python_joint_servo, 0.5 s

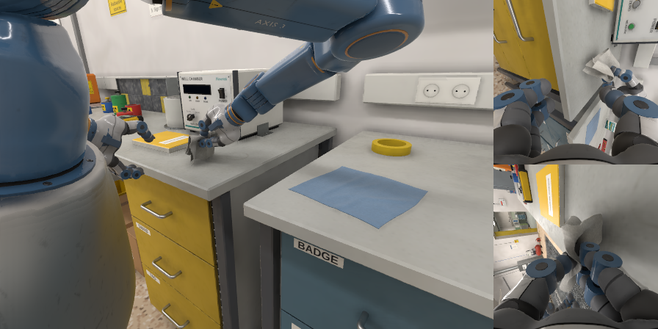R joints 77 75 63 100 136 -25 -66, 521 -264 952, 53 64 -56, -36 -43 -83, 0, tips 0 -9 116, 16 8 119, -16 7 119. L joints 32 89 47 129 10 -57 82, 415 -109 952, 58 -58 -58, 40 -41 82, 60, tips 0 43 116, 16 -40 117, -15 -40 118. Torso joints 298. Camera -198 -318 1135, 93 -7 -35, -9 -100 -4
right.servo_j([1.345, 1.304, 1.097, 1.749, 2.370, -0.443, -1.160])
right.gripper.move(0.000)
right.move_thumb(0.000, -0.009, 0.116)
right.move_index(0.016, 0.008, 0.119)
right.move_middle(-0.016, 0.007, 0.119)
left.servo_j([0.556, 1.552, 0.826, 2.254, 0.172, -0.989, 1.432])
left.gripper.move(0.060)
left.move_thumb(0.000, 0.043, 0.116)
left.move_index(0.016, -0.040, 0.117)
left.move_middle(-0.015, -0.040, 0.118)
torso.move(0.298)

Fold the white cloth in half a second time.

right.servo_j([1.367, 1.334, 1.108, 1.737, 2.369, -0.463, -1.193])
right.move_thumb(0.000, -0.002, 0.111)
right.move_index(0.015, 0.002, 0.116)
right.move_middle(-0.015, 0.002, 0.117)
left.move_middle(-0.015, -0.040, 0.117)
